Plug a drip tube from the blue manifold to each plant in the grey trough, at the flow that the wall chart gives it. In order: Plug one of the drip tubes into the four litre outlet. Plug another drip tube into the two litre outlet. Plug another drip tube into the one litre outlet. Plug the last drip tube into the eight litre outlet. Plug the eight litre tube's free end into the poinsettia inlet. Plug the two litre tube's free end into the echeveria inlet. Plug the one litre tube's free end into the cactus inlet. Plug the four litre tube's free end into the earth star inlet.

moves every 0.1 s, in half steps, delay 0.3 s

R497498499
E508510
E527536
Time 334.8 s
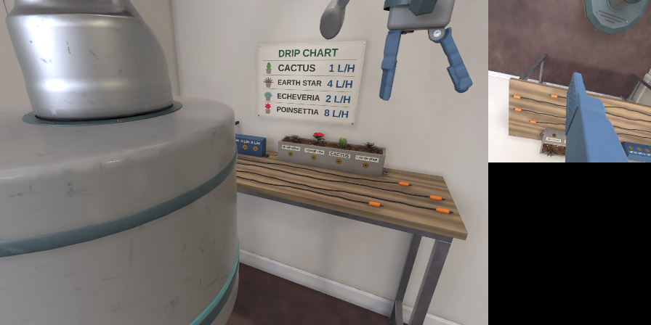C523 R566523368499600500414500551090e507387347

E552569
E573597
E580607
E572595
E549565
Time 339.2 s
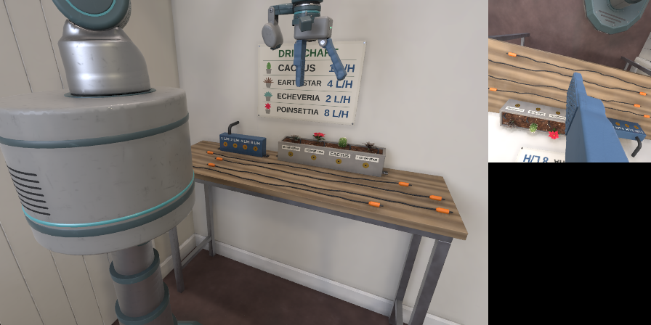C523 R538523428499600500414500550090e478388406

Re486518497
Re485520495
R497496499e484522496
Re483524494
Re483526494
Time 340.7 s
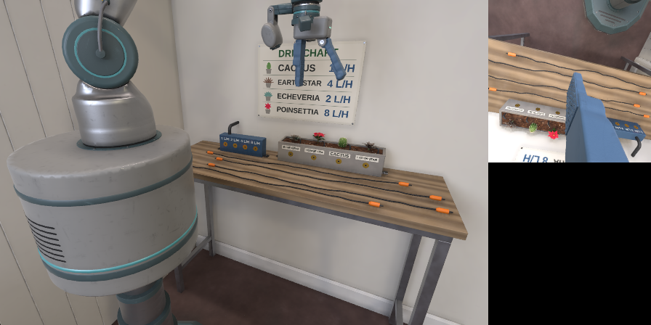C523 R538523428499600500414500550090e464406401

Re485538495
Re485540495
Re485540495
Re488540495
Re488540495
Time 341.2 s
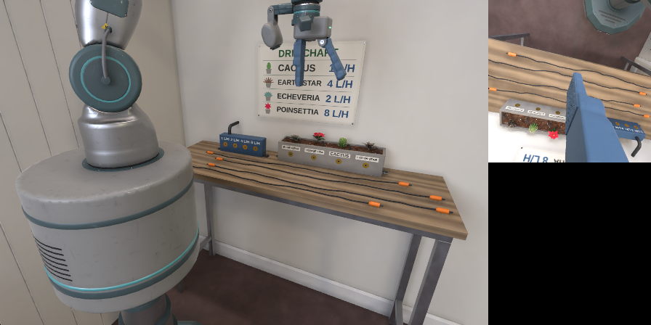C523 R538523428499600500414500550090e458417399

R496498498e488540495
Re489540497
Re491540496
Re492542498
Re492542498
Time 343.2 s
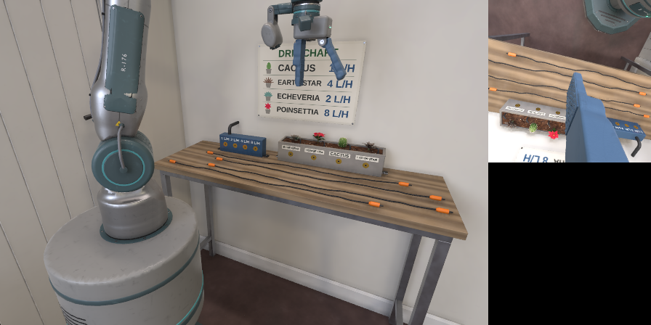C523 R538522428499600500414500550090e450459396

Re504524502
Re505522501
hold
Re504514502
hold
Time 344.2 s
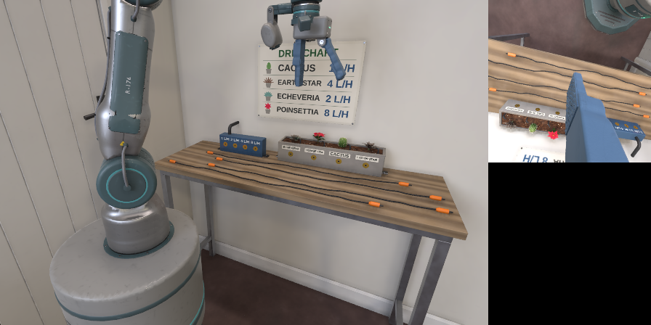C523 R538523428499600500414500550090e450468396

R483508515508508498460
R466518532515516494460
R446528550521524492460
R434538564524526493460
R431546569525528494472
R431550568525530495500
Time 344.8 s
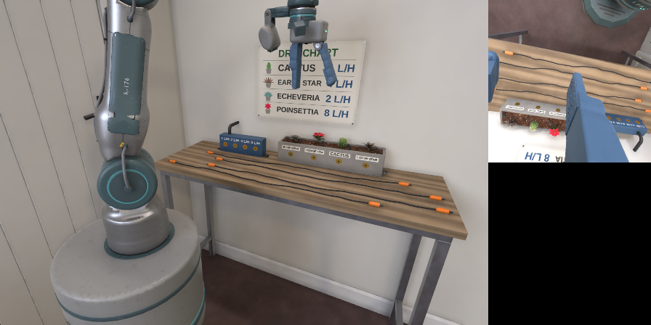C523 R536525431501600504417498555066e446467395

R431550567526530498500
R431552567525532499500
R432554566526532500500
R432556565525532503500
R434556563523532505500
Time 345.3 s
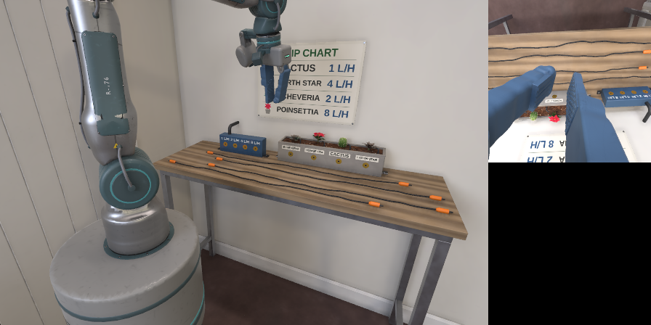C523 R519537448510597523433489573019e430466388

R434558563521532506500
R435558562520532508500
R436560561519534513500
R436560560517534514500
R436562560514534514500
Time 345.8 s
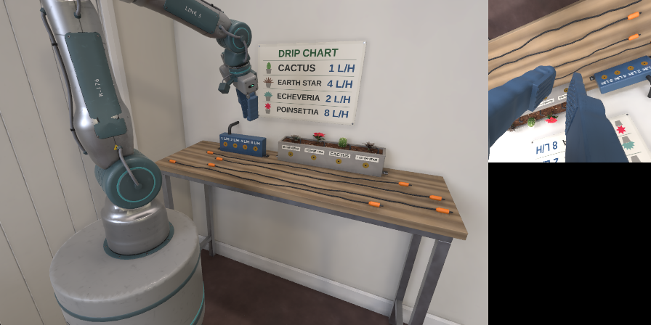C523 R503552465516591537457473586019e423467382

R437564561511532515500
R437566561510532516500
R439566559507534518500
R438568557504534520500
R439568558502534520500
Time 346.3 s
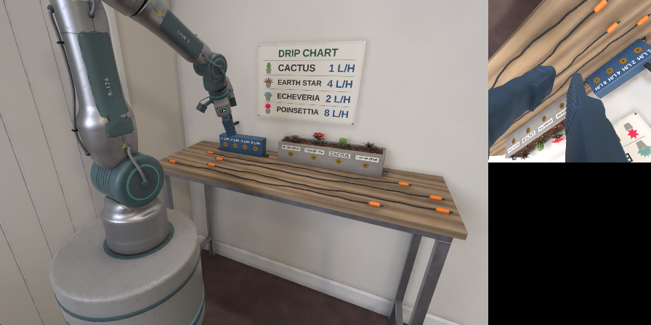C523 R485570482519588543491458590019e429466386

R440572556499532521500
R444572555496532520500
R448572549492532520500
R464558537492526517500
R480542523495518512500
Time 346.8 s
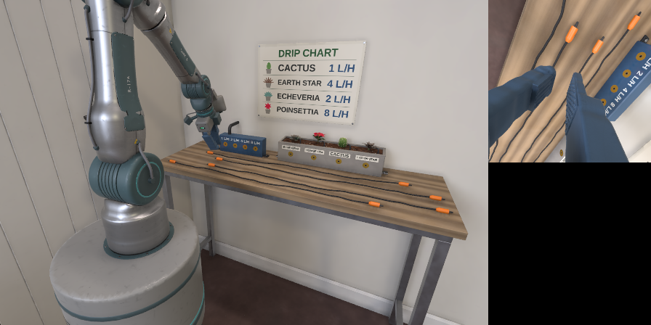C523 R472586495517591539522458588019e436467402

R491520509497510506500
hold
hold
hold
hold
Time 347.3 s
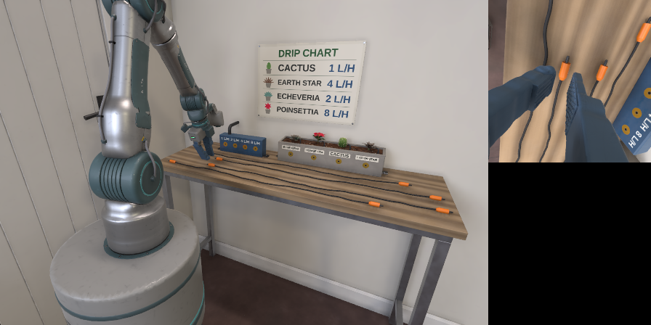C523 R464600504514594530545467583019e439471419

hold
R501496497
hold
hold
hold
R511516503497498502497
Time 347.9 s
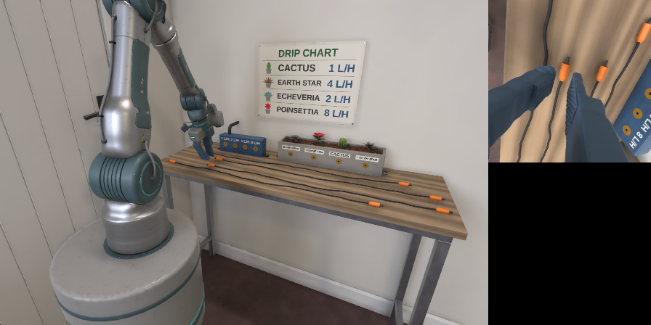C523 R464600504513595530545467583019e439471419

R521534508491496505497
R521546511488496507500
R512540509491496505500
R505532504495498503500
R502524503
R501518502
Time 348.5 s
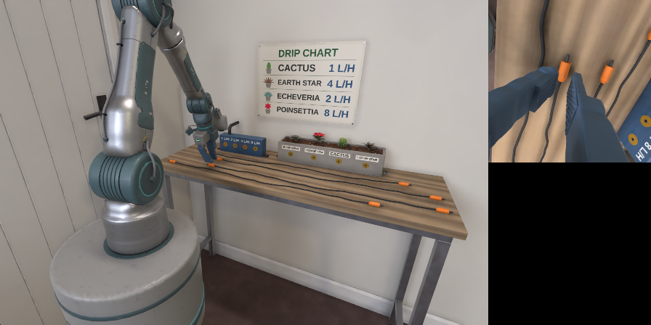C523 R467606505510596525544473586016e442474427

R500512500
hold
hold
hold
hold
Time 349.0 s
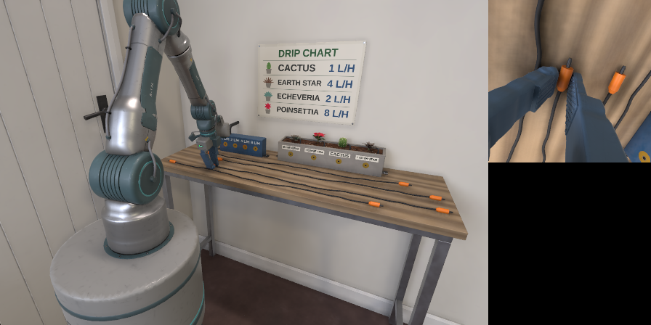C523 R468612506508597523544476587016e444477433

hold
R499502498500500500484
hold
hold
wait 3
R499494498501502502500
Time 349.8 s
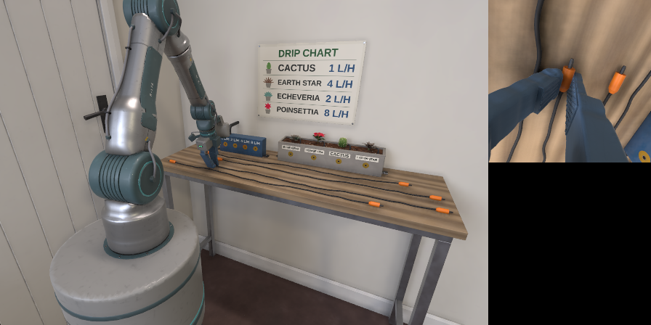C523 R468612506509597523544476587010e444477433

R501486497502504503500
R503476498508512509500
R506470499512522516500
R510468501512528521500
R513470505513528523500
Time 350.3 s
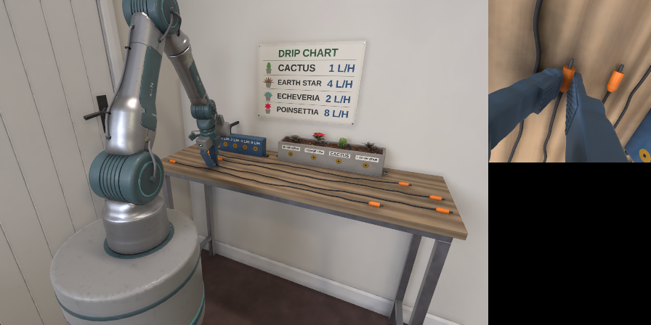C523 R468611507508597524546476585010e444477432

R518476511512528523500
R523480512511528522500
R524484514508530523500
R524488515506530523500
R525490514506528524500
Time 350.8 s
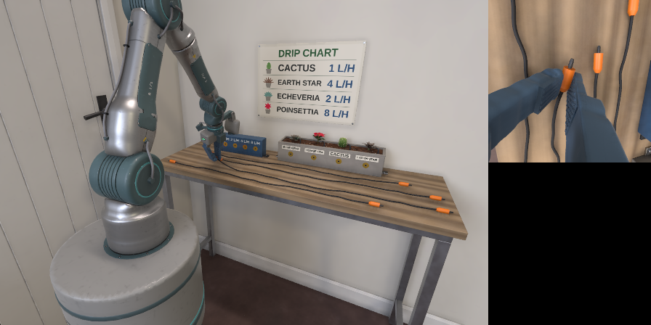C523 R471604508496594533570478569010e447475426

R525492514505528524500
R526492515503530524500
R525496517500530523500
R524498514499528524500
R524498515497528523500
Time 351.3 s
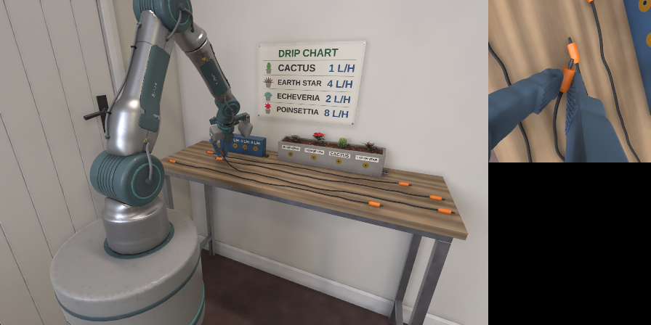C523 R478602512487591540588492547010e452476427

R524498515496530522500
R524500517495530524500
R523502517493530523500
R524502517491528523500
R521504517491528521500
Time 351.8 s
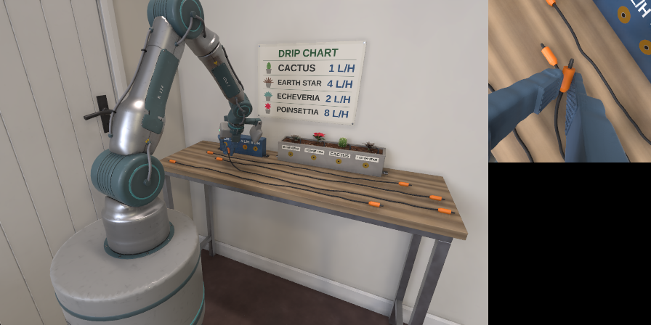C523 R484602517479588542597513522010e459480431

R522504518490528520500
R521506517487530521500
R520506518486530520500
R518508519485528519500
R515508519484526518500
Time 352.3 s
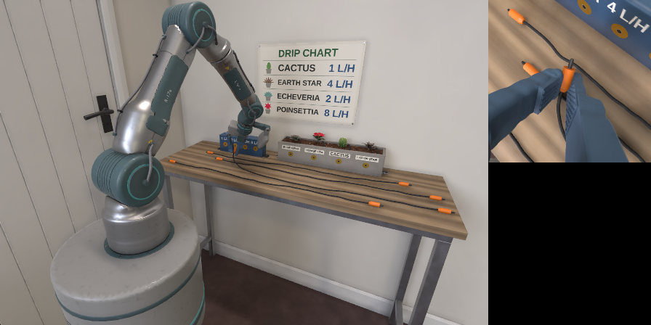C523 R491604522472587541593535492010e466486437

R511506515486522515500
R505504509489518510500
R501500504
R500498500498504501500
hold
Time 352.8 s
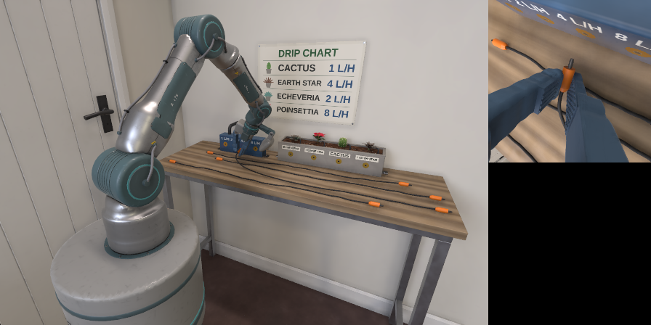C523 R495606526467587536584544469010e470491442

R497498499
hold
hold
hold
R497498499
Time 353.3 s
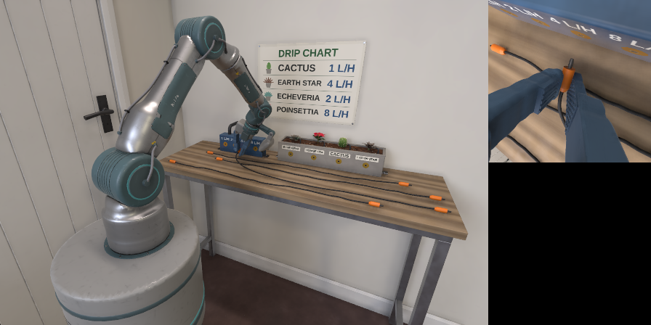C523 R495606527468588536582545465010e471491443

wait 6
R503494507492500506500
R507492515484500509500
R509492520480500509500
R507494516482500508500
R508494514
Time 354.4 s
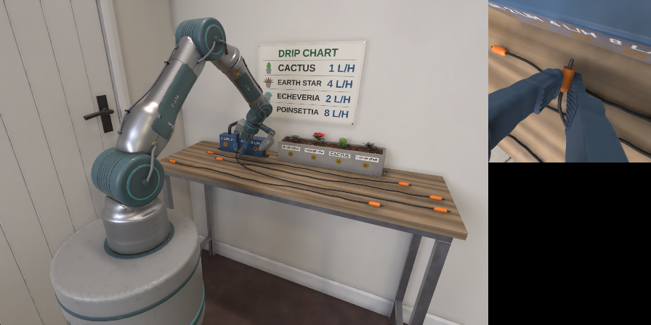C523 R495606528465588532581545463010e471492444

R506496513497500503500
R504496509
R504498509
hold
hold
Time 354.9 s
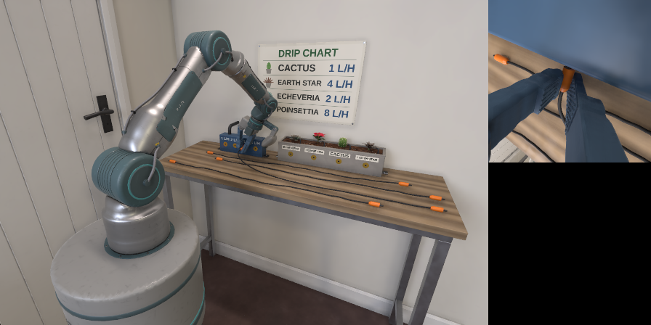C523 R497605532461589523579546459010e475499450

hold
R501498508
R504498514
R506498517
R506498519
hold
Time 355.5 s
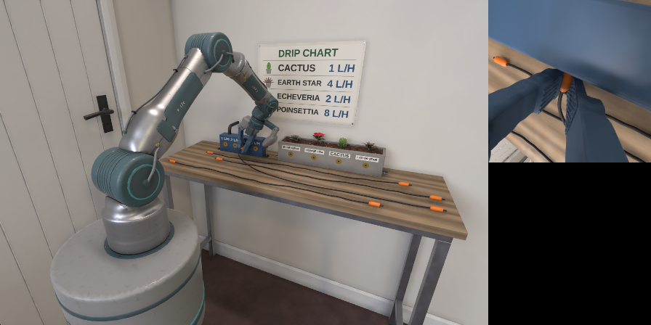C523 R498605533461589523579546459010e475500451

R501498508
R499498503
R497498497
hold
R496498495
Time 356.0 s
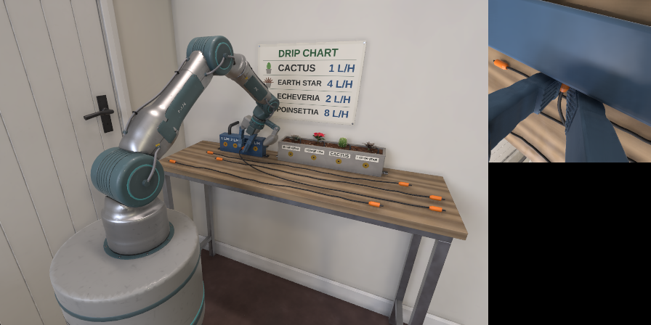C523 R499605535460589522579546459010e476502452

hold
hold
R497498497500500500510
R497498497500500500509
hold
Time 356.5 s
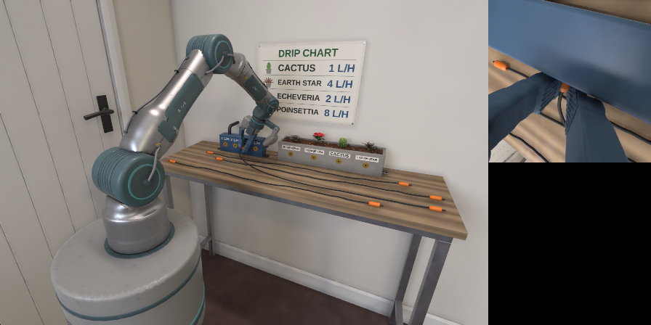C523 R499605535461589524579546459010e476501451

R497496497
R500492496
R506486493
R508480490502496499500
R507478486506492495500
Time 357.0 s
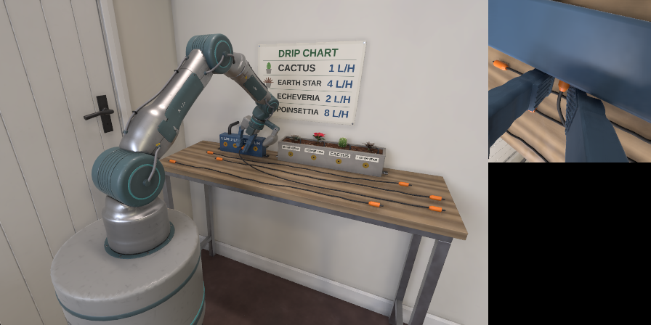C523 R499605534461589524579546459019e475501451

R500480485512486492500
R493478483519480488500
R489478483522474485500
R485476482524472483500
R482480482522472483500
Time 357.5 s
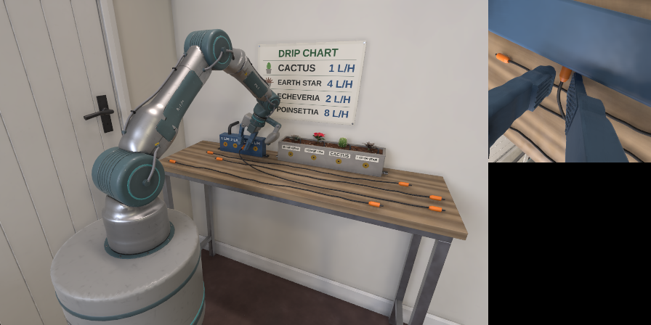C523 R500601532462589525582545465019e475498448

R481482482520472481500
R479484484518472478500
R476484485517472478500
R475486486517472479500
R476490486514472478500
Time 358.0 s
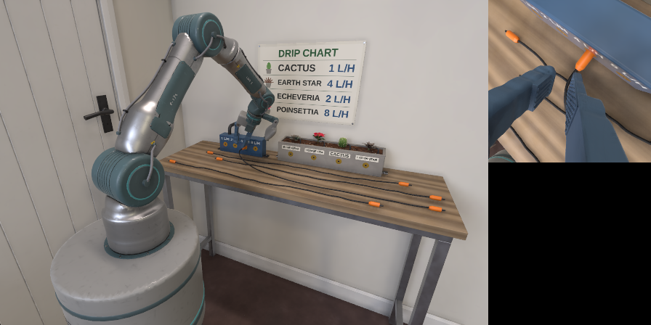C523 R496597528468588534593536495019e469489440

R475490487513472477500
R473490489511472475500
R472492487510472475500
R472494487508472475500
R472494489507470473500
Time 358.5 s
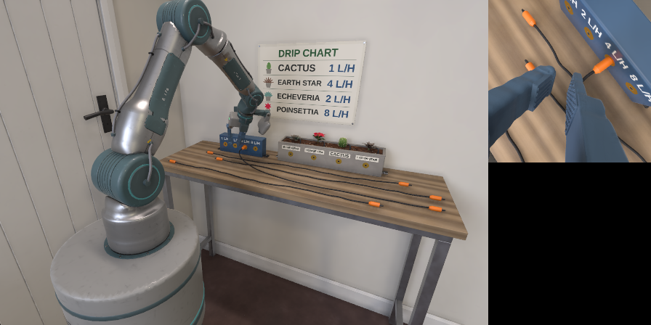C523 R490594524477589540596513525019e460481433

R472494489505470472500
R472496489502472472500
R474498490501472473500
R472500491499472473500
R473500490498472473500
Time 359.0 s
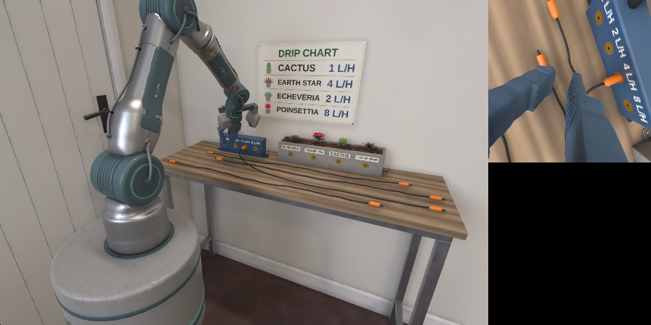C523 R483593522487590541587491548019e454477429

R472502490496472473500
R473504491495472473500
R473510495492472474500
R479514497491472474500
R486516498489476476500
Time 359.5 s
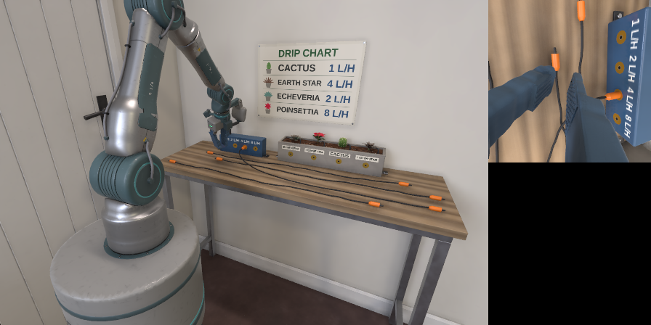C523 R476594519500592538566471570019e446474426

R493512500492482481500
R498506501494488487500
R502502499
hold
hold
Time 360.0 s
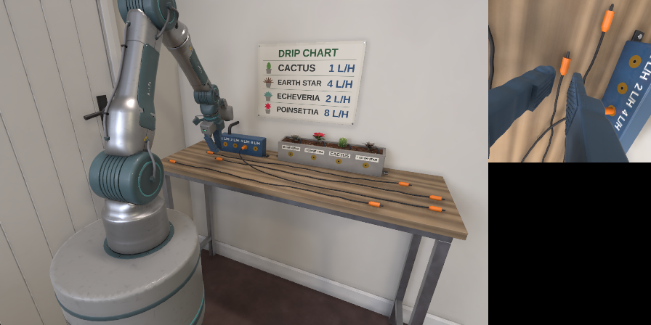C523 R472597519511594532544466583019e443475429

hold
hold
R501498497
hold
hold
R501496497
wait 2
R505516504
R509534511
R510552517
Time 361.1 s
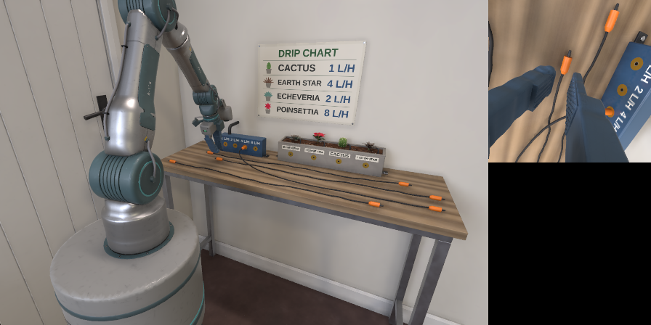C523 R472598519513594532541466585019e443475429

R511556519
R509546516
R506530510500502500497
R502516503
R500512500
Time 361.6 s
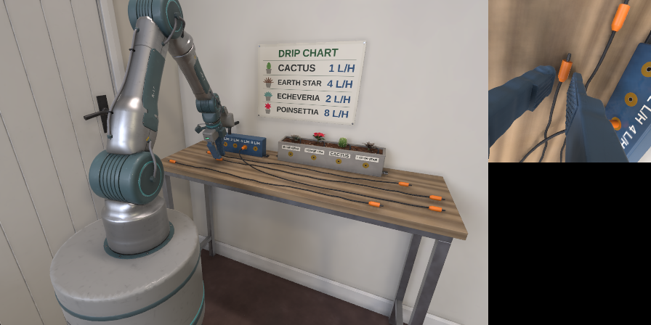C523 R475609523512594531541466585019e447481439

R500504500
hold
hold
R500504500503500501484
hold
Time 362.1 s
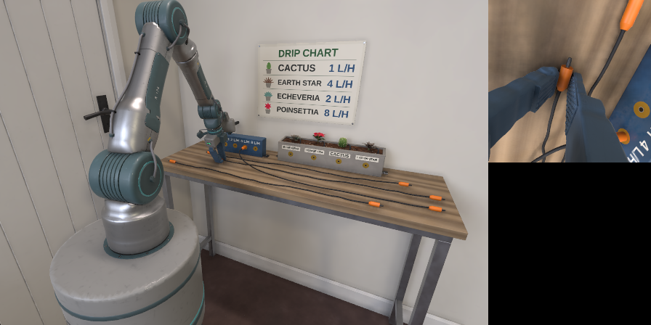C523 R475612524513594531542467584016e447482441

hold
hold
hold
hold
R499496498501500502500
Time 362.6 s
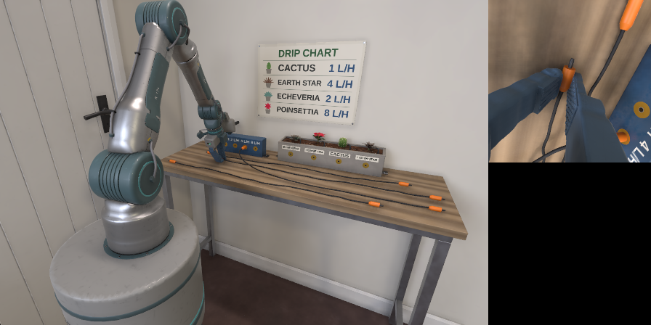C523 R475612524513594531542466584011e447482441

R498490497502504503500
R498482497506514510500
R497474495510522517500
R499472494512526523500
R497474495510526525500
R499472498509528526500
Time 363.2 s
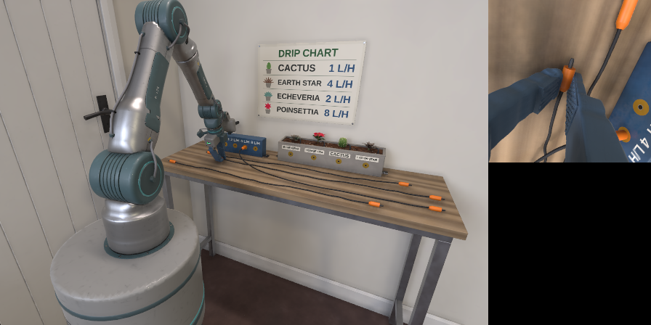C523 R475611524511594533547466582011e447482440

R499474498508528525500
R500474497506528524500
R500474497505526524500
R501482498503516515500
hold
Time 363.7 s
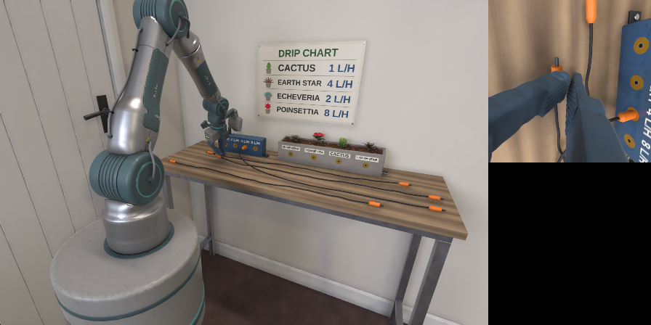C523 R474605524500592539572472564000e449479435

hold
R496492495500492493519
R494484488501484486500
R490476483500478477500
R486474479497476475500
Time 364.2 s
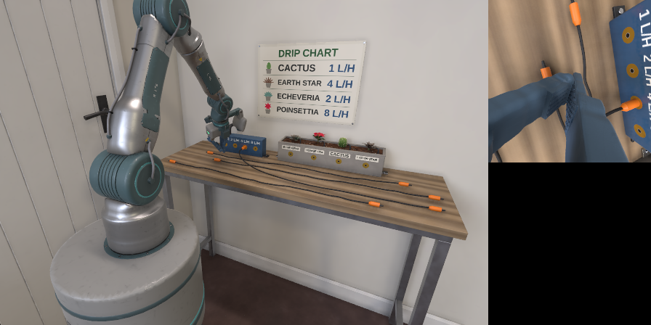C523 R475602523495591541582480554000e450478433

R483472477495474476500
R484476476491472477500
R487490480490472477500
R489506486487474477500
R494512495487480482500
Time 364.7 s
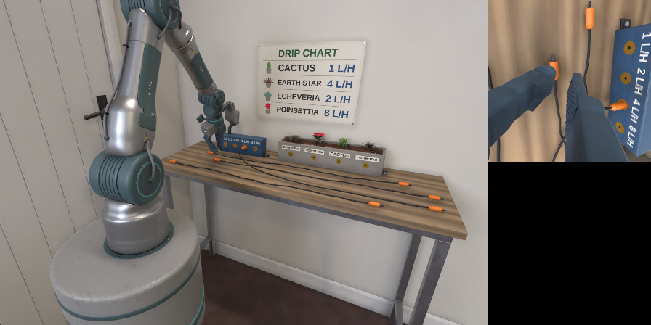C523 R472597520504592540565468568019e445474427

R499512498489484488500
R502506499
R501502497498498497500
hold
hold
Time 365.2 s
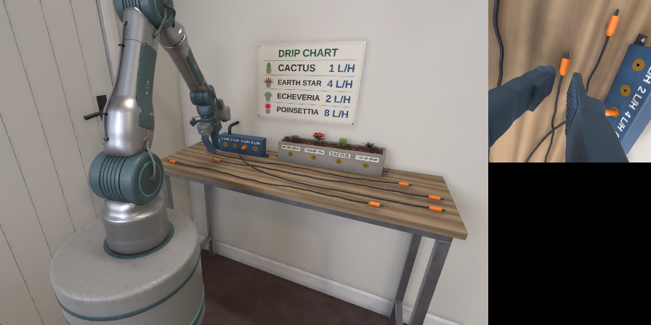C523 R470597517512594532544466583019e442474427

R505514504500498500500
R509532511500496500500
R513550518500496500500
R512556518501496502500
R509546516
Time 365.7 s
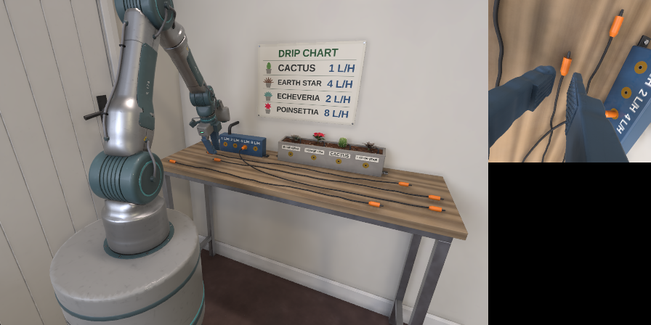C523 R470599517513594532542466584019e442475429

R505530509500498500497
R502516504
R500510500
R501506502
hold
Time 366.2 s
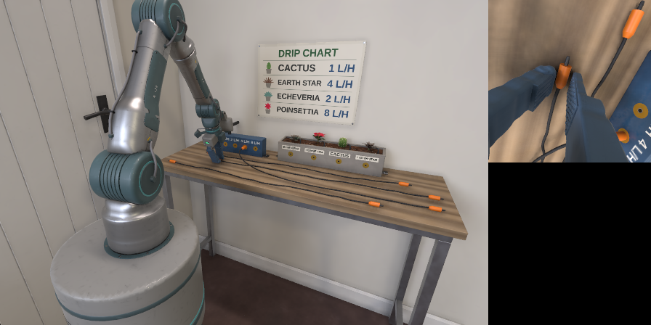C523 R473611522511594531539467586019e446481439

R500504500
R500504500502500499484
hold
hold
hold
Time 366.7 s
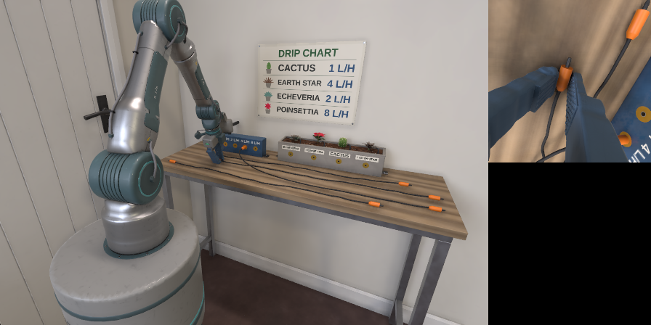C523 R473612522511594531539467586016e446481440

hold
hold
R499496498502502504500
R498490496503506505500
R498482496507514512500
R497474495510522518500
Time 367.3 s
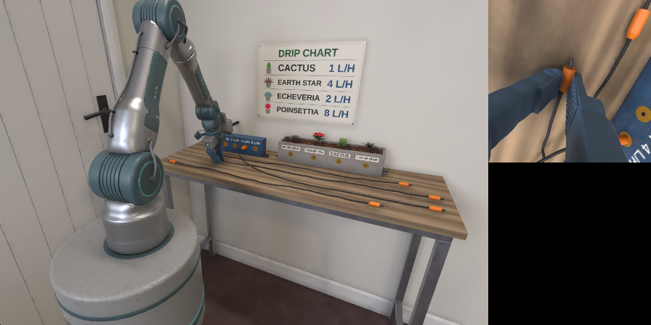C523 R473612522512594531539466586011e446481440

R498470497510528522500
R498470497509528525500
R499472498509528526500
R502470499507528525500
R501472499506528524500
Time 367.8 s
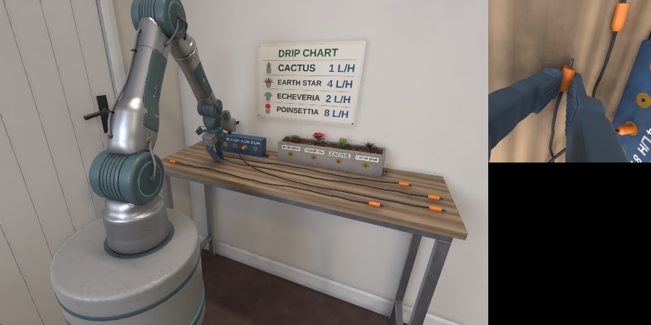C523 R472608521505593536558468575011e447479435

R504472499503528525500
R504474501503530527500
R508474503503530525500
R511478505500530524500
R514482508499528525500
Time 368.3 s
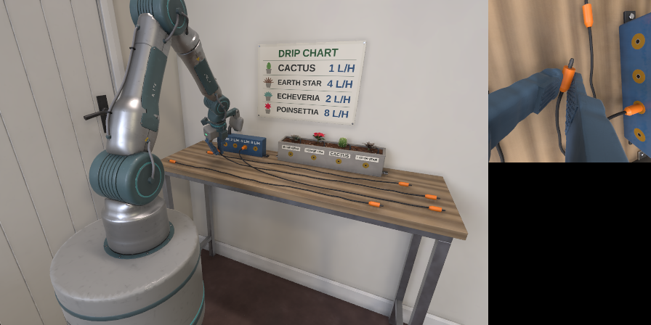C523 R473601522494591541581480556011e449477431

R516490513498528526500
R516496514496530524500
R516500514495530526500
R515506515493528525500
R514510513493528525500
